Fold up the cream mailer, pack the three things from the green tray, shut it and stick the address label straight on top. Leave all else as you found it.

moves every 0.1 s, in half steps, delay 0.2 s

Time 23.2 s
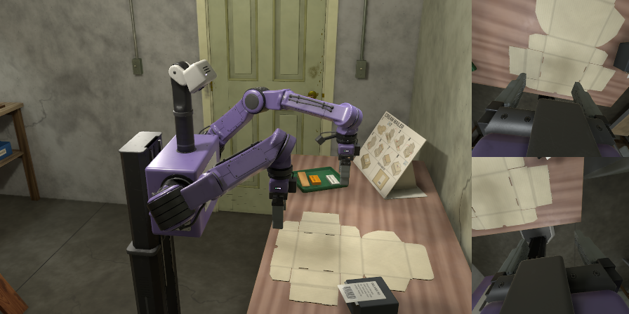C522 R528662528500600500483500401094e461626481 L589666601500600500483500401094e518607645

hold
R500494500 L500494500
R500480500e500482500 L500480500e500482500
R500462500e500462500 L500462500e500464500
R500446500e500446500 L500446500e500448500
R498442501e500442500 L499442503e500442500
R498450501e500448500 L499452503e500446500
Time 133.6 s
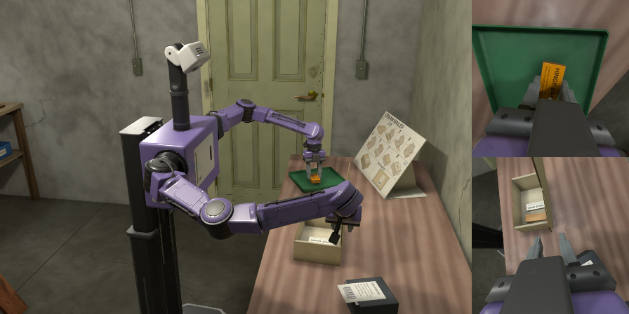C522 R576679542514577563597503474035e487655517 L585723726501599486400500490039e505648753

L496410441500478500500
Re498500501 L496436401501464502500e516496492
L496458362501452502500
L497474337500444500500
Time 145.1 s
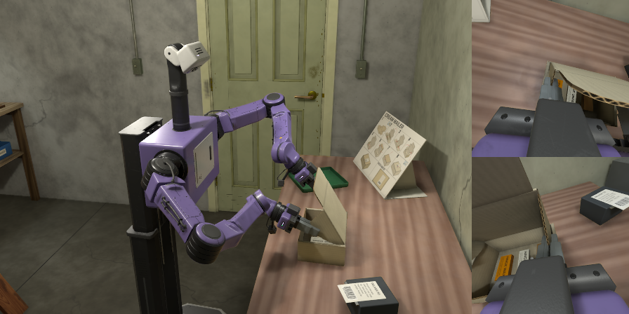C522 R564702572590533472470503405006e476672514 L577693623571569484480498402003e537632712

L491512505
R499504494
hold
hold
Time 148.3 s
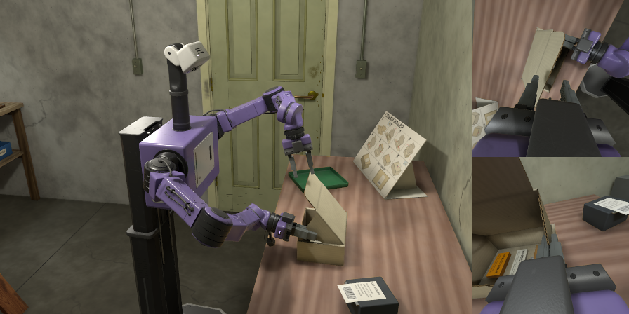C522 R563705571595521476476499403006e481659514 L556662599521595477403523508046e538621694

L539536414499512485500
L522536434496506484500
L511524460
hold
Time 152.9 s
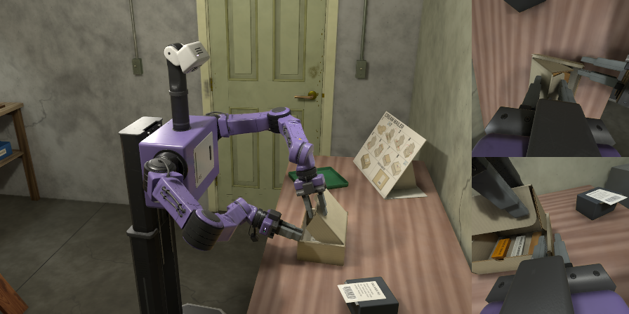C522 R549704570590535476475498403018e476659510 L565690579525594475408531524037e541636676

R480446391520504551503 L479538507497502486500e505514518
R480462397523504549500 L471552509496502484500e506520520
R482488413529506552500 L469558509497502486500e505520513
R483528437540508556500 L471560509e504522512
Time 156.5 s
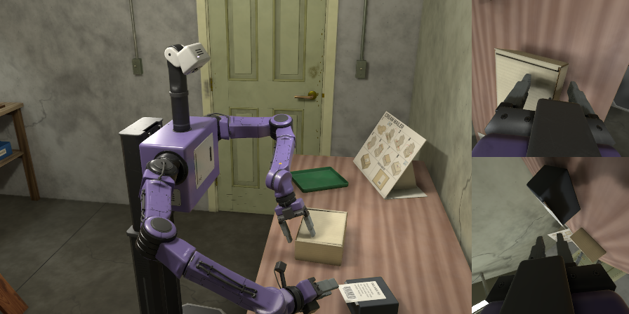C522 R562701502580519556458585532026e446658499 L552714582535590473412541524076e542645679

R525548505452490455500 L511396512500500504481e500454525
R530542509457490461500 L531404538502500512500e501462545
R533532516466492470497 L552424565503500519479e502478569
R539516523479496482500 L573448588505500527500e500490583
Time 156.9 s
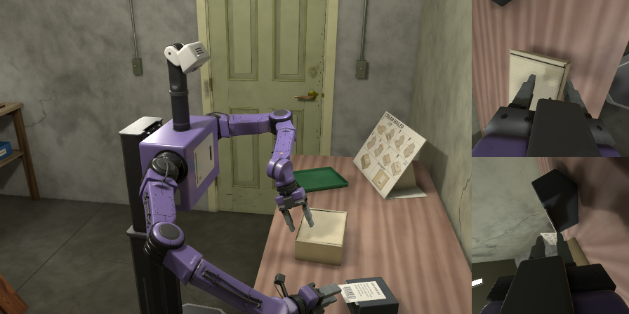C522 R566707502581514557476597510026e450663500 L553702583533590473412540524056e542640680

R542508528 L584460601504500529481e499502584
R532502522 L587466606505500531500e496506579
R520498512500500500477 L585466607505500531482e494504566
L586468609505500531500e493502556
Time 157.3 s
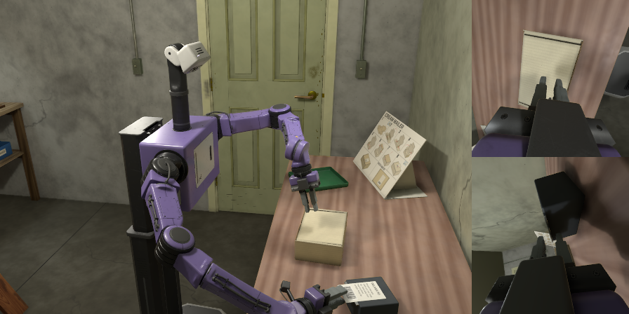C522 R572710506581512558486599498023e457668503 L564693596521595475407527525019e542638692

L580470603505500531500e493500542
L561478574e497504524
L536488542e500504509
Le501502502
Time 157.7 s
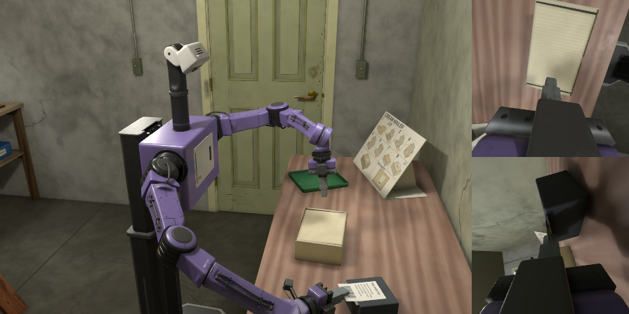C522 R573710507581512558486599498000e458668504 L577688613505597477404510526000e541638702

L505500504501500502500
hold
hold
hold
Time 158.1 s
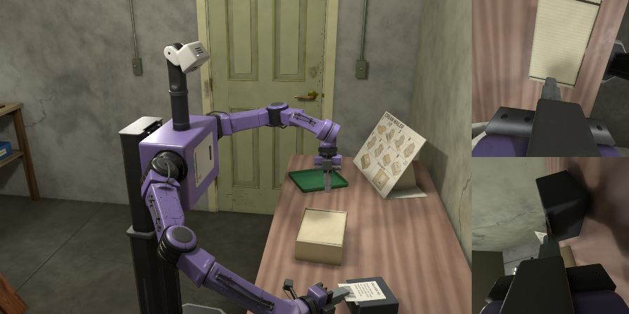C522 R573710507581512558487599498000e458668504 L580687617501598478404507526000e541639703

hold
hold
hold
L501502497
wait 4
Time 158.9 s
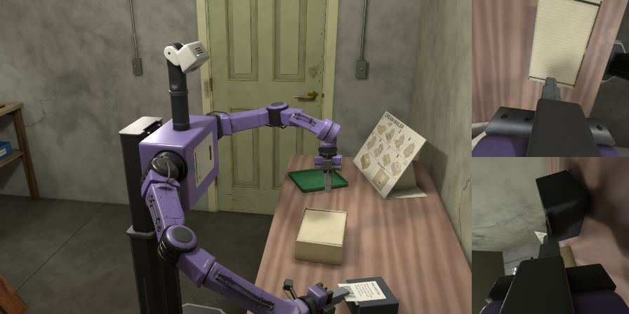C522 R573710507581512558487599498000e458668504 L580687616501598478404507526000e541639703

R503486501
R503468501
R503448501
R500438500
R496434500
R494432501
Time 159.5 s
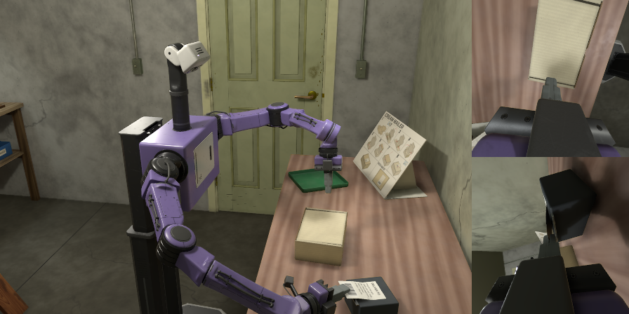C522 R574706507581512558486599498000e457666503 L580687616501598478404507526000e541639703

R491434518498502501500
R488442542497506504500
R485458580497510506500
R483476610495512507500
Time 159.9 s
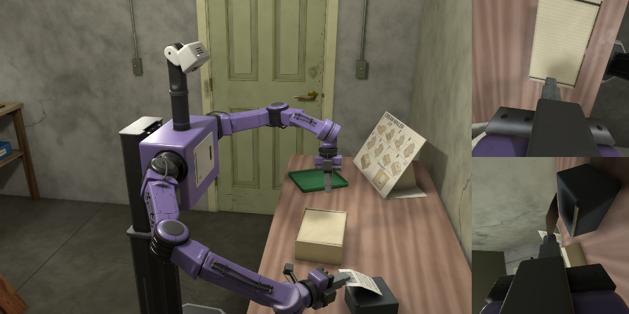C522 R573696507581513558486599498000e453661501 L580687616501598478404507526000e541639703

R482490631494514510500
R483494637494516510500
R483498640494516510500
R483498642496516509500
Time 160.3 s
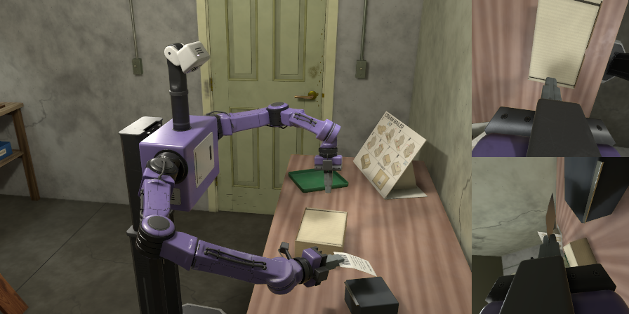C522 R571691521584517552482598497000e445656498 L580687616501598478404507526000e541639703

R483500642497516506500
R483502642497516506500
R483506640497516504500e527540509
R484508639500518500500e540550513
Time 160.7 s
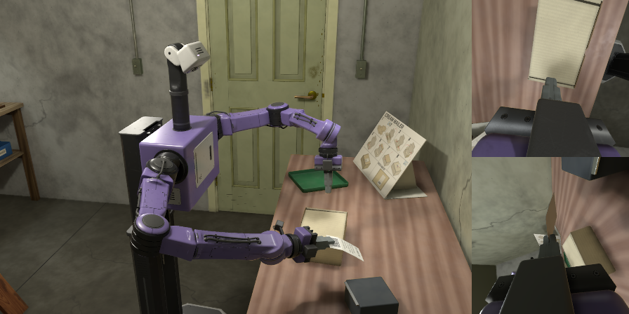C522 R568691543587523544477597496000e443655498 L580687616501598478404507526000e541639703

R484510639502518495500
R484510639504518491500
R483510637505518488500
R483512637506520486500
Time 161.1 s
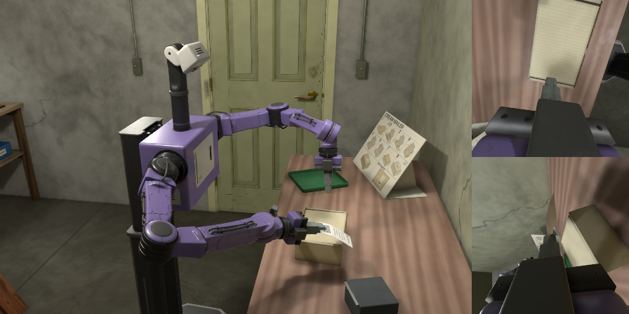C522 R566692566590524536475597497000e448662500 L580687616501598478404507526000e541639703

R483514637506520486500e577602570
R485514632504518487500e574600581
R489510596503514489500e552576565
L500500500
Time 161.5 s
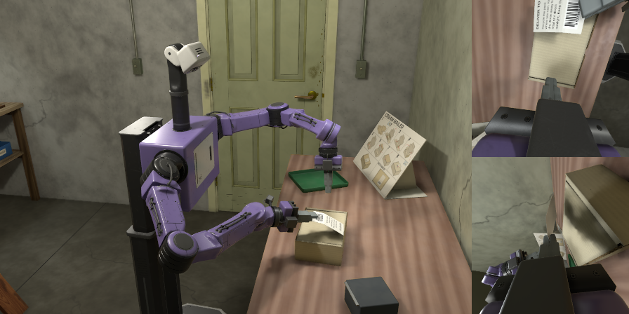C522 R563694587595517527482598501000e460675507 L580687616501598478404507526000e541639703

R497502520
hold
R498500501
hold
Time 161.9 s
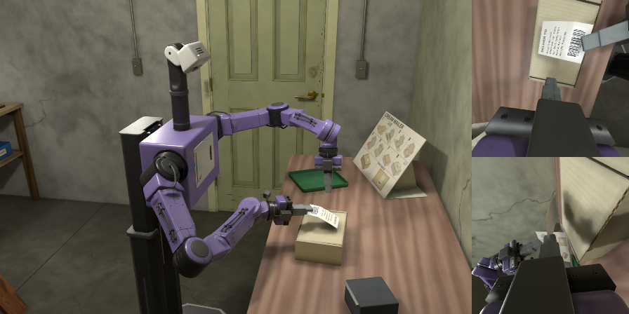C522 R562695599597512521487599504000e466685515 L580687616501598478404507526000e541639703

R500502500
R500518500 L500502496
R499534498500500504500 L502508486
R497540499503502510500 L503526458499502503500
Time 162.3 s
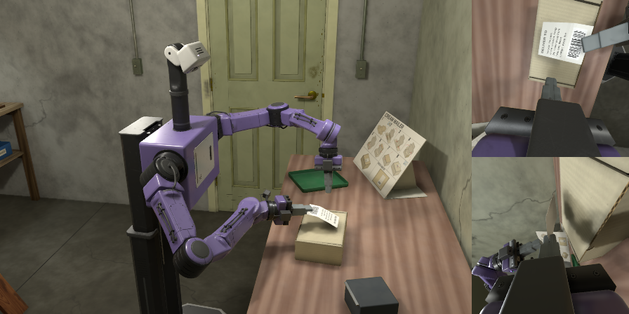C522 R562695600597512521487599504000e466685515 L580687616501598478404507526000e541639703

R497538499504502516500 L507542431497502506500
R496532502506500520500 L508556408496502509500
R496528500507500521500 L510562398494502510500e507538397
R494526501508500523500 L510564393494502510500e501546389
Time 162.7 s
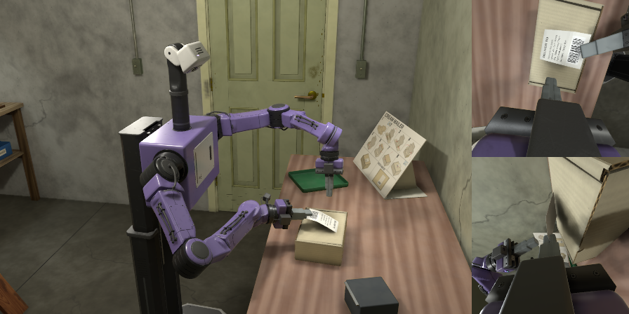C522 R562701600597516521483598505000e466686516 L580690611499597477404506527000e542640698

R494526501508500523500 L507560397493502508500
R495518503505500518500 L503544424
L502526456
R498504501
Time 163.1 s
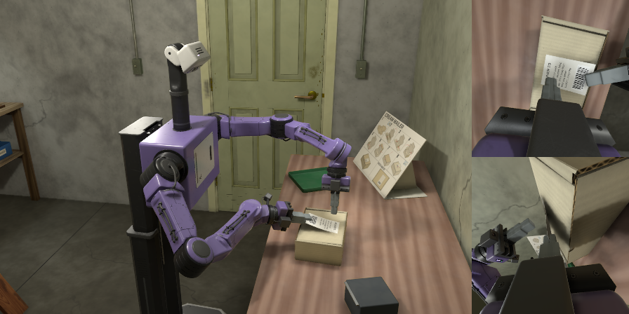C522 R561705600594526522471595509000e467685515 L582700595493597475404501528000e542646681

hold
hold
hold
hold
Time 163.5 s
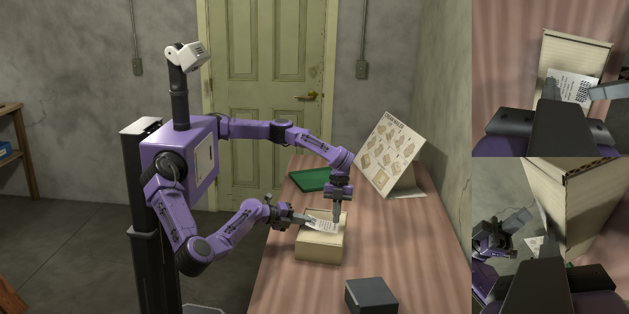C522 R561707600593530522467594510000e468684515 L582703590493596474404500528000e542648676

hold
hold
R497498499 L498498501
hold
hold
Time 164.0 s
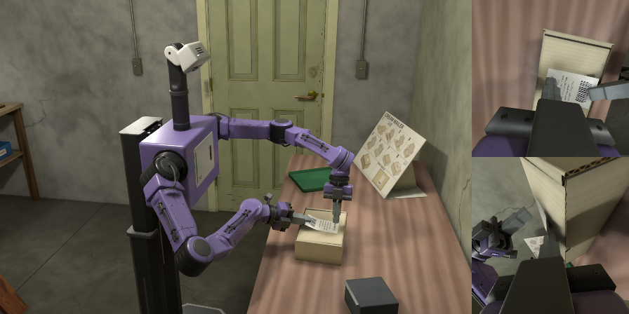C522 R561707600593530522467594510000e468684515 L582703590493596473404500528000e542648676

hold
R500500500 L500518500
L500536500
L500548500
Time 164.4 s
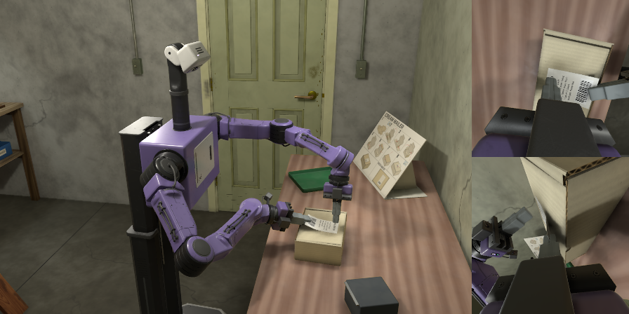C522 R560706600593530522467594510000e467684515 L582703590493596473404500528000e542648676

L500544500
L500530500
R500500500500500500510 L500512500
R500498500 L500490500
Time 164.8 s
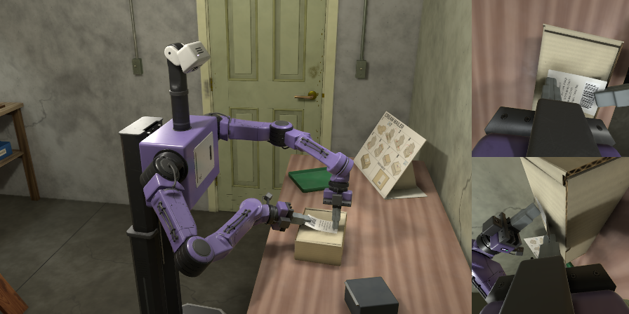C522 R560706600593530522467594510000e467684515 L582709590493596473404500528000e542650675

R500498500 L496474502501500502500
R502496499 L472476508e505490527
R500494500 L451488514e507494544
R498492501 L449514515e507508539
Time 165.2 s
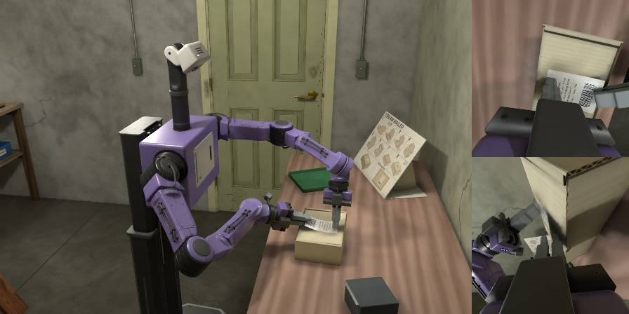C522 R561706600593530522467594510010e467684515 L582708590492596474404500528000e542650676

R496492500 L468530512
R480494497 L487530505
R464494492 L498516501
R447494489e461494482 L500488500
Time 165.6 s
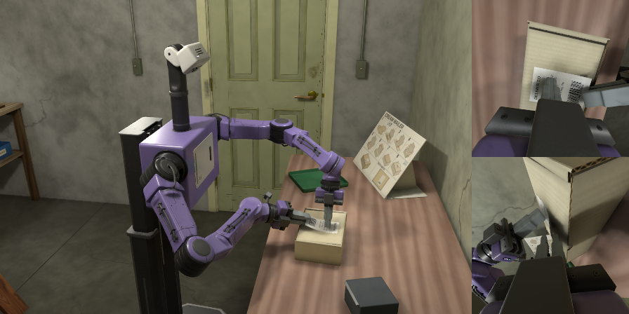C522 R560705600593530522467594510010e468684515 L575709592493596473404500528000e542650681

R440494484e454492477 L496472500
R435492466e438480467 L472474508
R436488450 L451490514
R451490453 L452516516e501510533
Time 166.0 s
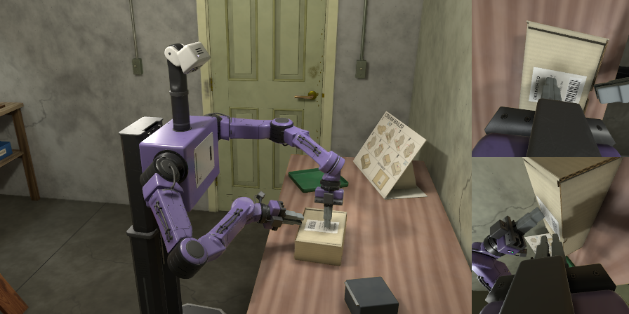C522 R552704598593530522467594510010e463683512 L575708592492596474404500528000e542649682

Re464478478 L469530509e499518521
L487528505
L496516502
L500486500
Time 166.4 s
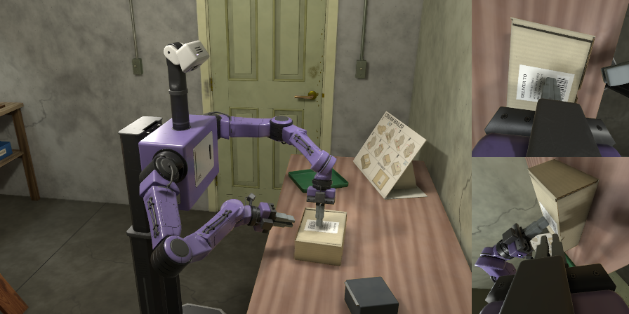C522 R545703591593530522467594510010e454678507 L568709594493596474404500528000e543649686

L496470502
L472472508
L452490516
L451516514e499504525
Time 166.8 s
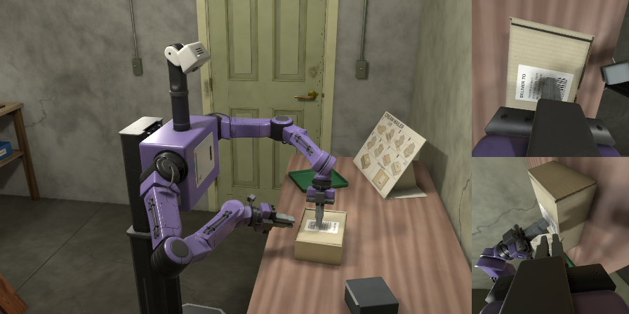C522 R545703591593530522467594510010e453678506 L568708594492596474404500528000e543649687

L469530509e500516513
L486528503
L496514502
L498486501
